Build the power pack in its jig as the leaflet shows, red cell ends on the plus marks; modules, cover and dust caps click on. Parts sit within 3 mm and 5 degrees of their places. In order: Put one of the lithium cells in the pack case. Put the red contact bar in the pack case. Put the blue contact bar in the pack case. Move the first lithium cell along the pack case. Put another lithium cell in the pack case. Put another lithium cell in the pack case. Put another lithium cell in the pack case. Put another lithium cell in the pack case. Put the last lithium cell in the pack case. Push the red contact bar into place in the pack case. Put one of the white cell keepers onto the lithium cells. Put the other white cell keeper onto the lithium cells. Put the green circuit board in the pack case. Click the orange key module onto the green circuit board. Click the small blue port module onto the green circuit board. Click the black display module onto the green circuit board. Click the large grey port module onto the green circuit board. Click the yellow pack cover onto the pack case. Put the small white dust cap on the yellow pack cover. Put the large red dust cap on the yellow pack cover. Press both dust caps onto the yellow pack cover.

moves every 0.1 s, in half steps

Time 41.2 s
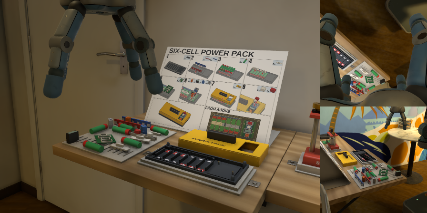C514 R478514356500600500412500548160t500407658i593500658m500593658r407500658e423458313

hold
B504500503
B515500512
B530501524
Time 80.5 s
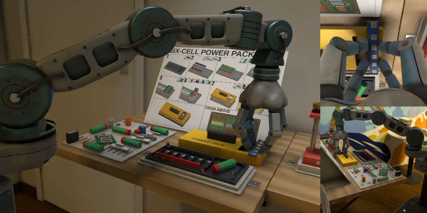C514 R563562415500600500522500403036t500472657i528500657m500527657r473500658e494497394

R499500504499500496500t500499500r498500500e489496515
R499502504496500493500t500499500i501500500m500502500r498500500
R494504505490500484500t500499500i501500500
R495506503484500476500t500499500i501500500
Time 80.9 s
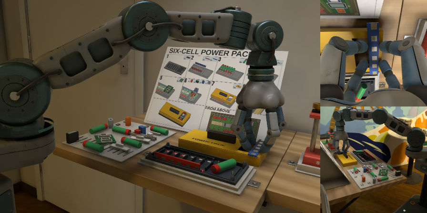C514 R563562416506600497522496403038t500471657i529500658m500529657r471500658e490494398

R493506502481500473500i501500500
R494508500481500473500m500502500
R494508500481500473500
R496508501481502473500i499500500r501500500
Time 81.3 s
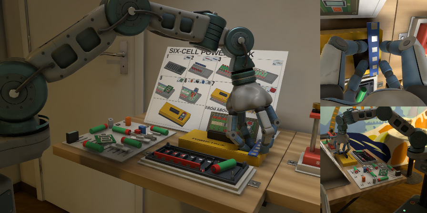C514 R562564416527595484519478404040t500471657i529500658m500530657r470500658e480486405

R498504501486500479500t500503499i494500498m500495499r506500498
R498502499491500487500t500504500i496500500m500496500r504500500
R501498498499500498500i501500500m500496500
R500496500504500507500t500500499i498500499m500499499r502500499
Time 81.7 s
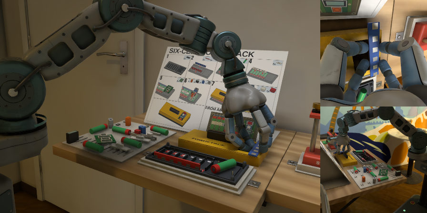C514 R562564416533592480517473405034t500474657i527500657m500527657r474500657e476485409

R503494497510500516500t500502499i494500498m500496498r505500498
R505494497513500521500t500502499i494500498
R505494497514500523500t500503499i494500498m500495498r505500498
R505496497514500523500i498500499m500498499r503500499
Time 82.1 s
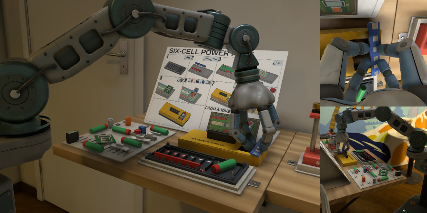C514 R563563416519597488520484403028t500476656i521500655m500523655r479500656e482488404

R507494496518500524500t500504499i495500498m500494498r506500498
R509494498519500527500t500504499i494500498m500493498r507500498
R509496497516500524500t500504498i492500497m500492497r507500497
R506498494511500518500
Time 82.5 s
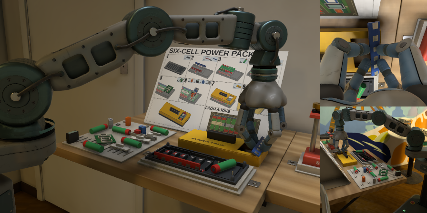C514 R564562416504600498522497402026t500478656i521500655m500523656r480500655e492496397

R502498492t500503499
R502500492501500502500
hold
hold
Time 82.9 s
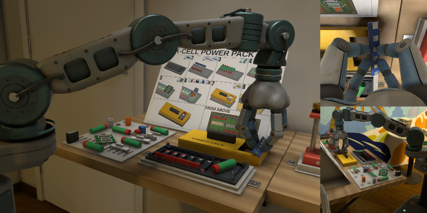C514 R564562415500600500522500402026t500478655i521500656m500523656r480500655e495500394

R501500498
hold
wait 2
R500498500i492501496m501492496r505501498
R500494500i492501496m501492496r505501498
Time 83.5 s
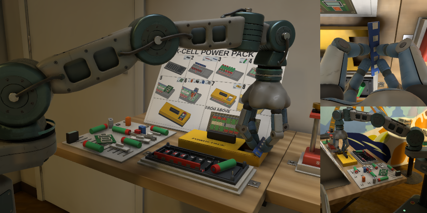C514 R564562415500600500522500402026t500478655i521500656m500523656r480500655e495500394

R500488500i492501496m501492496r505501498
R500480500i492501496m501492496r505501498
R500466500i492501496m501492496r505501498
R499456502t500502499i492501496m501492496r505501498
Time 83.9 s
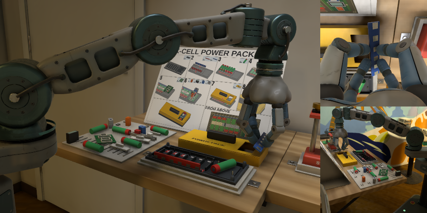C514 R564557415500600500522500402025t500478656i521500656m500523656r480500655e496500393

R498470499i492501496m501492496r505501498
R498490499i492501496m501492496r505501498
Ri492501496m501492496r505501498
Ri492501496m501492496r505501498
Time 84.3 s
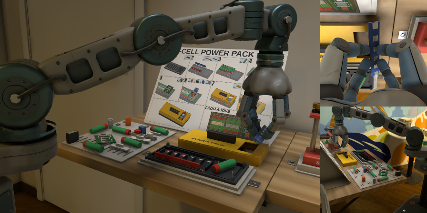C514 R564553415500600500522500402026t500478655i521500655m500523656r480500655e496500393

R498500501i492501496m501492496r505501498
R484500512i492501496m501492496r505501498
R465500525499500498500i492501496m501492496r505501498e459434519
R440500538i492501496m501492496r505501498e436416525
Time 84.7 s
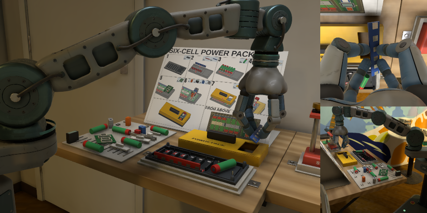C514 R561554417500600500522500402026t500478655i521500655m500523655r480500655e492494395

R424500544499500498500i492501496m501492496r505501498
R417500552499500498500i492501496m501492496r505501498
R417502554497500497500i492502496m501492496r505502498
R415502552497500497500i492502496m501492496r505502498
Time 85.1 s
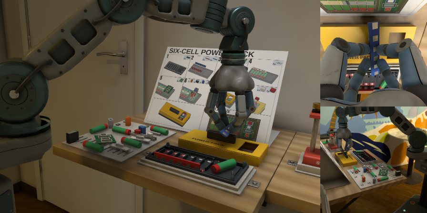C514 R544554427503600499522498402026t500478655i521500655m500522655r480500655e476480402

R415502554497500497500i492502496m501492496r505502498
R422506551494500492500i492502496m501492496r505502498
R432512544490500484500i491502496m501491496r505502498
R445516536486502479500i491502496m501491496r505502498
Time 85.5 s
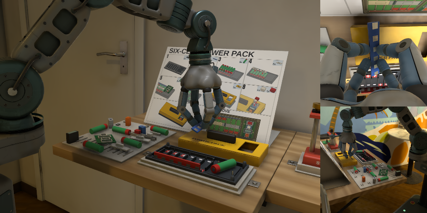C514 R530555437508600496521495402026t500478655i521500655m500522655r480500655e460472409

R459518525484502476500i491502496m501491496r505502498
R469518518484504478500i492502496m501492496r505502498
R477516514486504479500i492502496m501492496r505502498
R481512513488502484500i492502496m501492496r505502498
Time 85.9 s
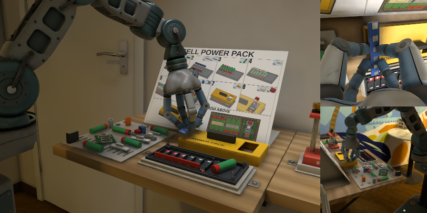C514 R522559441523596486517481403025t500477655i520500655m500522655r480500655e450471416

R486508510491502489500i492502496m501492496r505502498
R494504505i492502496m501492496r505502498
R498502501499500498500t500502500i492502496m501492496r505502498
Ri492502496m501492496r505502498
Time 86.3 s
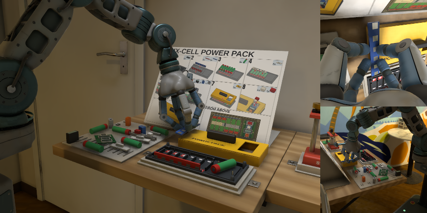C514 R520560443530593481515475404025t500477656i520500655m500522655r480500655e447471419

Ri492502495m501492496r505502498
R500502500i492502496m501492496r505502498
R500508500497500495500i492502496m501492496r505502498
R500512500493500489500i492502496m501492496r505502498
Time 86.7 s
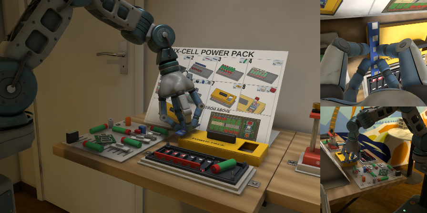C514 R520561443531593480515475404026t500477656i520500655m500522655r480500655e447471419

R498512501493500488500i492502496m501492496r505502498
R498510501497500491500i492502496m501492496r505502498
R498508499497500495500i492502496m501492496r505502498
Rt500502499i494501497m501494497r504501499
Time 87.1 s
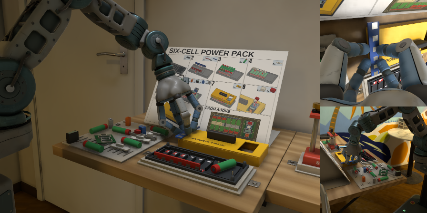C514 R520563443537590477513470405026t500477656i520500655m500522655r479500655e446472422

R499500502498496499500t500501500i498500499m500498499r501500500
R499496502498494501500t500499500i501500500m500501500r499500500
R499498502498496501500t500497500i503500500m500503500r497500500
R500500500t500499500i501500500m500501500r500500499
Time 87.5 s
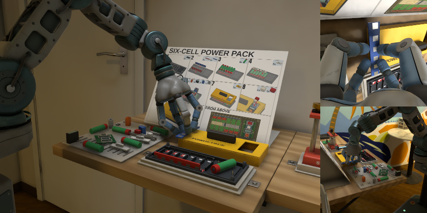C514 R519563443537590477515469406029t500476656i522500655m500524655r478500656e445472422

Rt500498500i502500500m500502500r498500500
Rt500495501i506500501m500505501r494500501
Rt500494501i508500502m500506502r492500502
Rm500505502
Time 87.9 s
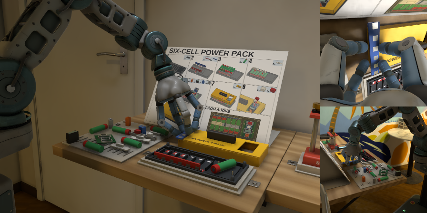C514 R519563443537590476515469406036t500472657i526500656m500527656r474500656e445472422

Ri504500501m500504501r496500501
Rt500496500i505500500m500505500r495500500
R502502499t500497500i504500500m500504500r496500500
R503504497t500495500i506500500m500505500r494500500
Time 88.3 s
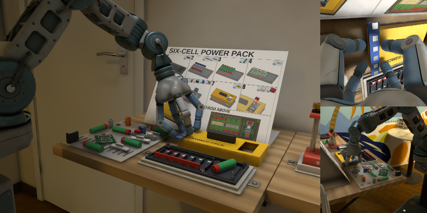C514 R520563443537590476515469406048t500466657i533500657m500534657r467500657e446472422

R506506495
R506506495t500497500i504500500m500504500r496500500
R507506496m500502500
R510504495
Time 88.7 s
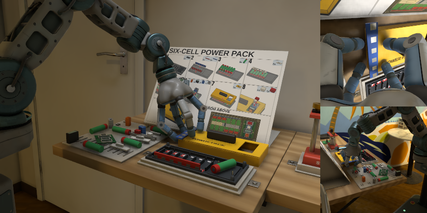C514 R521565442537590476515469406056t500463657i538500657m500537657r462500657e447473422

R508502494
R505500497
hold
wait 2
R502498499t500502500i498500500m500497500r502500500
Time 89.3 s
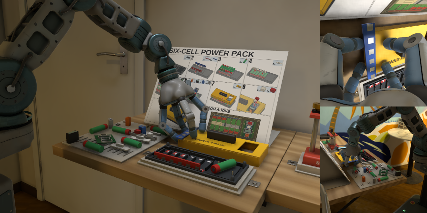C514 R522565441537590476515469406056t500463657i538500657m500537657r462500657e448473422

R502496499503500505500t500505498i493500498m500493498r507500498
R502496499506500508500t500501500i499500500m500499500r501500500
R502496499507500511500t500503499i495500499m500495499r505500499
R502496499507500512500t500499501i501500501m500500501r499500501
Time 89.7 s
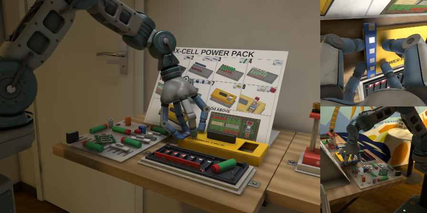C514 R522564442533592479517473405049t500465657i534500656m500533657r466500656e449473420

R503494497508500515500t500502499i496500499m500495499r504500499
R501494496510500516500t500499501i501500501m500501501r499500501
R501494496513500519500t500502500i496500499m500496499r504500499
R502494499513500519500t500502501i498500501m500498501r502500501
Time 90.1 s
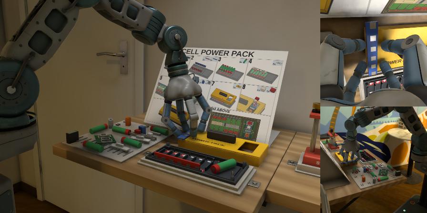C514 R522563441520597487520483404044t500467657i532500656m500530657r468500656e453472416

R504494499511500518500t500504501i497500501m500497501r503500501
R504494499512500516500t500504500i498500501m500497501r503500501
R505496497510500516500t500505500i496500500m500496500r504500500
R503496497510500514500t500505500i495500500r505500500
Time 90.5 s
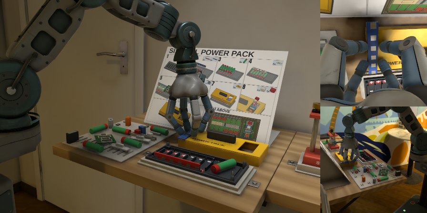C514 R523562441509599494522492403035t500472657i528500657m500526657r472500657e458472412

R503496497509500513500t500501500i498500500r502500500
Rt500504498i494500498m500493498r507500498
Rt500502499i498500499m500498499r502500499
Rt500505499i494500498m500495498r506500498
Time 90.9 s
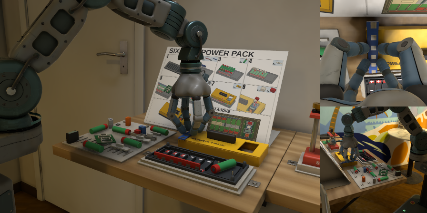C514 R523561441505600497522496402027t500476656i524500656m500522656r477500656e460473410

Rt500506498i492500497m500492497r508500497
Ri491500496m500492496r509500496
Rt500501499i497500498m500497498r503500498
R498500501499500498500t500493502i508500502m500508502r493500502
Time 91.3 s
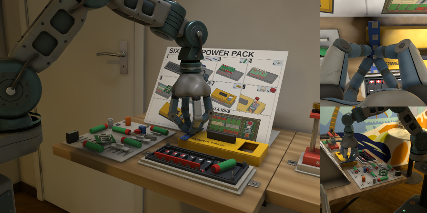C514 R523562441505600497522496402017t500480655i517500653m500516653r483500653e460473410

R495502503495500494500t500488503i515500504m500515504r485500504
R492504506493500489500i513500504m500514504r486500504
R492508506489500482500t500491501i511500502m500513502r489500502
R493512504486500477500i507500501m500513502r493500501
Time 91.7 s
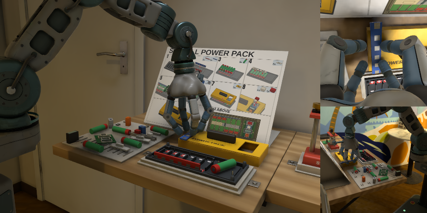C514 R522562442515599491521488403044t500467658i532500657m500530656r468500657e456472413

R493516502483500474500t500496500i505500500m500513502r495500500
R495512503480500471500t500499500i502500500m500504501r498500500
R495510503480500471500m500500501
R497510503483500474500t500503500i498500501m500495500r503500500
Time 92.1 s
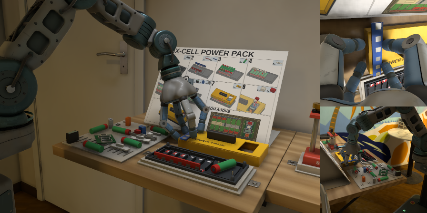C514 R522564442534592479517472405053t500465658i535500657m500537658r465500658e449472420

R497506503487500481500t500502499i498500500m500497499r503500499
R495504503491500487500t500505498i493500498m500492497r508500497
R495502503493498489500t500507498i488500496m500489496r512500496
R493502502493498489500t500504499i492500497m500494498r507500498
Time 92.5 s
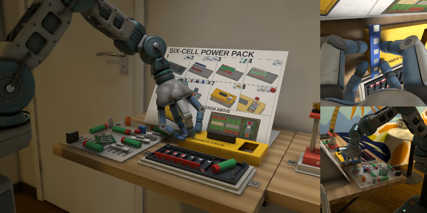C514 R521565442543586473514465408037t500472656i527500655m500528655r474500655e446474424

R494502505494500492500t500505499i492500497m500493498r507500498
R495502503494500492500t500504499i494500498m500494498r505500498
Rt500504499i494500499r505500499
Rt500503499i495500499m500495499r504500499
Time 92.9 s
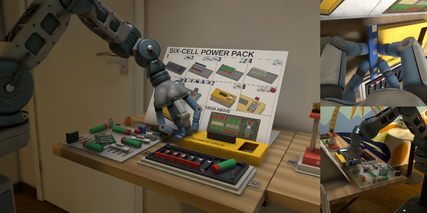C514 R520565442547583471512461409028t500476655i523500654m500523654r479500653e444474426

Rt500503500i495500499r504500500
Rt500500501i498500500m500500501r501500501
R500500500501500502500t500498501i500500501m500502501r499500501
R502496501507500511500t500494503i508500504m500507504r490500504
R502492499513502521500t500496502i506500503r494500503
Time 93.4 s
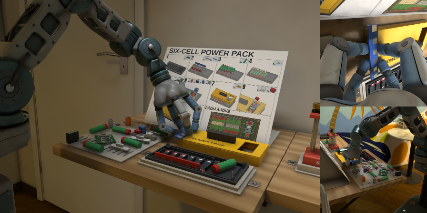C514 R520564443544585472513463408030t500475656i524500656m500525655r477500656e444474425

R506490495515502526500t500501500i499500500m500499500r502500500
R506492495517500526500t500505498i492500497m500493497r509500497
R506492495518500529500t500501500i499500500m500498500r500500501
R507492496518500529500t500500501i499500500m500499500r501500500
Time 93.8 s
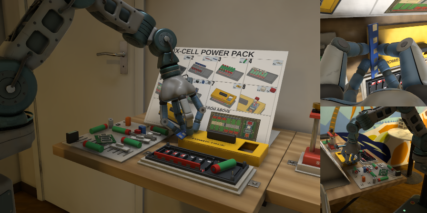C514 R520563442530594481518475405028t500476656i522500655m500523655r479500656e450472418

R509492497517500526500i502500502m500501502r497500502
R508492494516500524500t500501500i498500500m500499500r503500499
R508492494514500521500t500502501i499500501m500498501r500500501
R508494494513500519500t500502499i498500499m500498499r503500499
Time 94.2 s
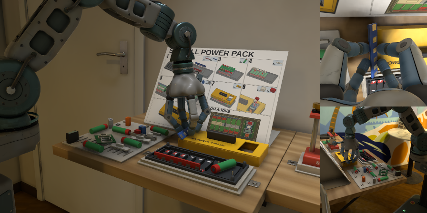C514 R521562442512599492521489403029t500476657i523500657m500524657r478500657e457472412

R508496494510500516500t500503500i498500501m500498501r501500501
R509496492509500511500t500502499i497500499m500498499r503500499
R508496494506500508500t500503501i498500501m500498501r502500501
R506496495505500506500t500501500i498500499m500498499r503500499
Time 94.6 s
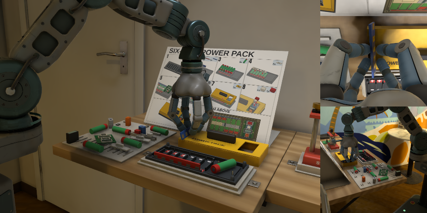C514 R523561441502600498522498402023t500479657i521500657m500521657r480500657e461473409

Rt500504498i493500497m500493497r507500497
R501500498501500502500t500501500i499500500m500499500r501500500
R500500500t500503499i496500499m500496499r504500499
Rt500505498i493500497m500493497r507500497
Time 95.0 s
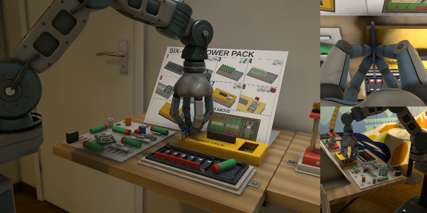C514 R523561440500600500522500402016t500482656i517500656m500518656r484500656e463474408

Rt500499500i501500500m500501500r499500500
R500498500500496500500t500497502i505500502m500504502r494500502
R501496498500492500500i503500502m500503502r498500502
Rt500504499i494500498m500494498r507500498
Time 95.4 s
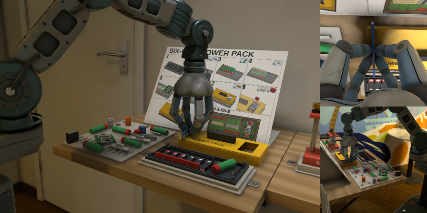C514 R523560440500600500525500403018t500481657i518500656m500519656r482500657e463473408

R500498500t500510495i485500493m500486493r515500493
Rt500504500i498500501m500498501r503500501
Rt500499501i502500501m500501501r500500501
Rt500503498i495500497m500494497r507500496
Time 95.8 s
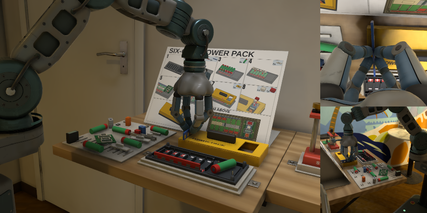C514 R523560440500600500525500403012t500485657i514500656m500516656r486500657e463473408

Rt500508495i487500492m500486492r514500491
Ri486500492m500486492r515500491
hold
Ri488500494r513500492
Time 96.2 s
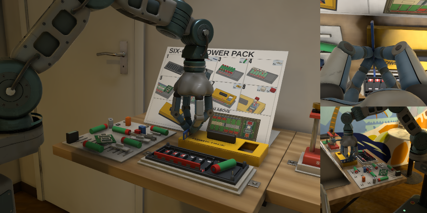C514 R523560440500600500525500403008t500486655i513500655m500514655r488500655e463473408

hold
hold
R498482493500490500500
R498466485500478500500
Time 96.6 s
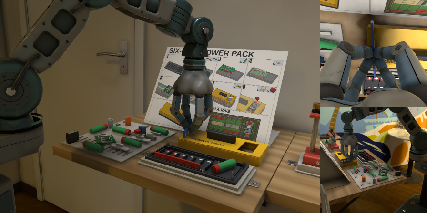C514 R523558440500600500530500405008t500486655i513500655m500514655r488500655e462473408

R497468470501458498500
R496484457500438500500
R497494449500422500500
R496498444500416500500
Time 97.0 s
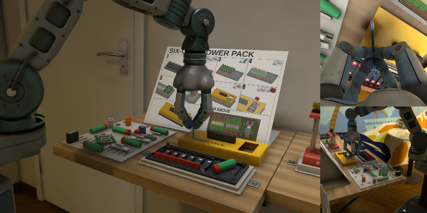C514 R523555430501600500571500429008t500486655i513500655m500514655r488500655e460469402

R494500444500414500500
R494500444498414499500
R498500445498416499500
R497502449500422500500
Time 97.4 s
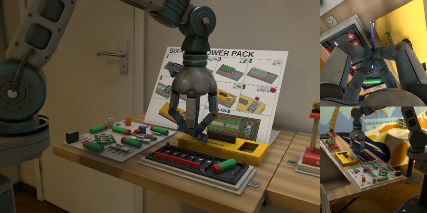C514 R522555419501600501599499483008t500486655i513500655m500514655r488500655e458465395

R496508457500432500500
R496518465499446502500
R498528479499466502500
R500530487499482502500
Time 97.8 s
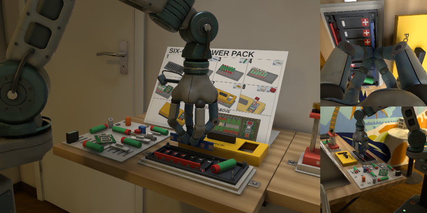C514 R521558412501600501599499516008t500486655i513500655m500514655r488500655e458464390

R499520496
hold
hold
hold
R500502500501502502500
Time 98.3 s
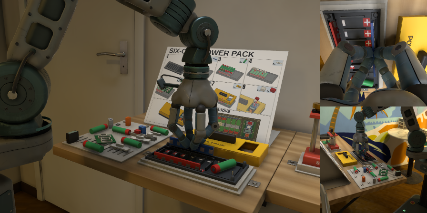C514 R521561412500600501598500519008t500486655i513500655m500514655r488500655e459464390

R500504500503502505500
R500508500503502505500
R500508500t500505498i488501493r514501492
R502506499
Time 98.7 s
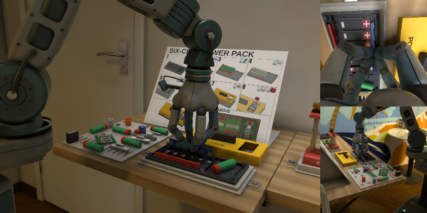C514 R521562412497600502598502518008t500486655i513500655m500514655r488500655e461465390

R506504495
R503504497499500498500i488501493r513501492
R500506500497500495500i488501493r514501492
R498506501495500494500i488501493r513501492
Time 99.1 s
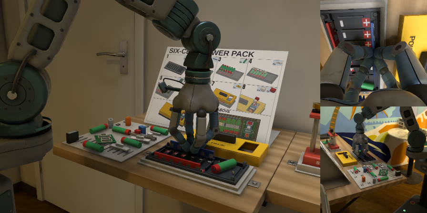C514 R521564411499600501598500518008t500486655i513500655m500514655r488500655e461465390

R498506501i488501493r514501492
R498504501499500498500i488501493r514501492
hold
hold
